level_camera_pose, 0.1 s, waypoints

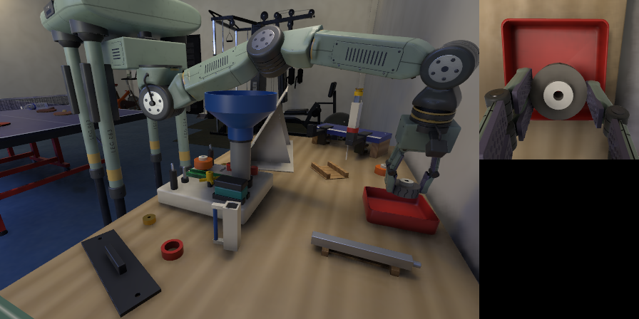R 368 222 476, 8 97 21, 93 0 -37, 51. Base. Camera 313, 0 34 94, 100 0 0
R592556369508597521593500463051 B500500500

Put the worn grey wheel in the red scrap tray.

R592561370508597521593500463042
